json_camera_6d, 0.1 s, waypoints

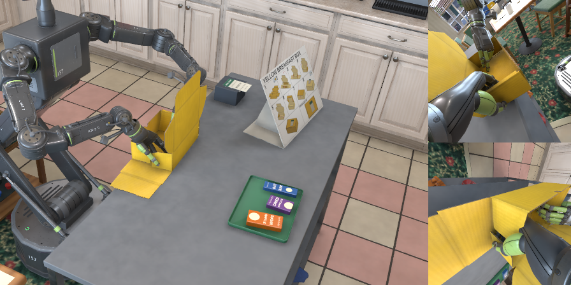R -206 70 1763, 60 80 -2, 10 -6 99, 0, tips 18 39 125, 22 56 121, 6 48 110, -17 126 113, -30 108 100. L -146 -68 1963, -12 84 52, 35 -46 82, 32, tips 15 -34 125, 21 -81 126, 4 -82 125, -13 -79 122, -27 -74 109. Base. Camera 1946, 8 -81 -58
{"right": {"position": [-0.206, 0.070, 1.763], "rotation": [-0.794, 0.596, 0.119, 0.105, -0.058, 0.993], "gripper": 0.000, "thumb": [0.018, 0.039, 0.125], "index": [0.022, 0.056, 0.121], "middle": [0.006, 0.048, 0.110], "ring": [-0.017, 0.126, 0.113], "little": [-0.030, 0.108, 0.100]}, "left": {"position": [-0.146, -0.068, 1.963], "rotation": [-0.928, -0.282, 0.241, 0.351, -0.456, 0.818], "gripper": 0.032, "thumb": [0.015, -0.034, 0.125], "index": [0.021, -0.081, 0.126], "middle": [0.004, -0.082, 0.125], "ring": [-0.013, -0.079, 0.122], "little": [-0.027, -0.074, 0.109]}, "base": [0.000, 0.000, 0.000]}

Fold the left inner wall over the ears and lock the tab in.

{"right": {"position": [-0.212, 0.085, 1.767], "rotation": [-0.803, 0.592, 0.072, 0.091, 0.002, 0.996], "gripper": 0.000, "thumb": [0.020, 0.059, 0.117], "index": [0.021, 0.045, 0.115], "middle": [0.005, 0.043, 0.108], "ring": [-0.008, 0.129, 0.111], "little": [-0.030, 0.108, 0.100]}, "left": {"position": [-0.145, -0.068, 1.962], "rotation": [-0.929, -0.282, 0.239, 0.349, -0.457, 0.818], "gripper": 0.011, "thumb": [0.017, -0.054, 0.116], "index": [0.020, -0.069, 0.124], "middle": [0.004, -0.076, 0.124], "ring": [-0.013, -0.076, 0.121], "little": [-0.027, -0.078, 0.109]}, "base": [0.000, 0.000, 0.000]}
